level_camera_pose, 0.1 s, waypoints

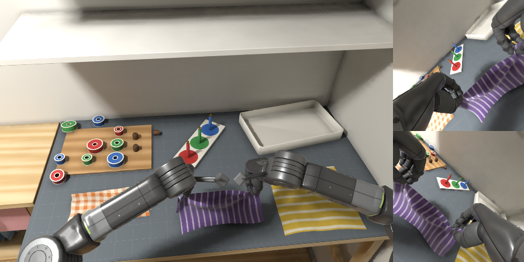R 163 728 569, 0 100 0, -24 0 97, 2, tips 16 39 123, 21 53 125, 4 58 124, -12 52 122, -28 90 109. L -23 728 550, 0 100 0, -3 0 -100, 0, tips 16 -48 121, 21 -61 125, 5 -60 125, -12 -58 121, -27 -70 109. Base. Camera 855, 0 67 74, 100 -1 0
R541682392500600500476500597002t500500500i500500500m500500500r500500500l500500500 L494682388500600500497500400000t500500500i500500500m500500500r500500500l500500500 B500500500

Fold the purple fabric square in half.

R541679390501600501476499597000t500508497i500493498r500501500 L494679385501600500496500400000t500495498i500505499m500502499l499499500 B500499500
